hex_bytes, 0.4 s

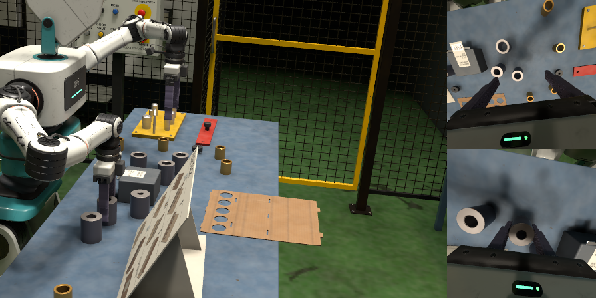R -267 794 1577, 0 100 0, 8 0 100, 56. L -127 610 2006, 0 100 0, 8 0 100, 128. Base. Camera 825, 3 34 94, 100 -8 0

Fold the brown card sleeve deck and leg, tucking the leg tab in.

8068048308078077FF78A7A579D82D8008008002E0800800800
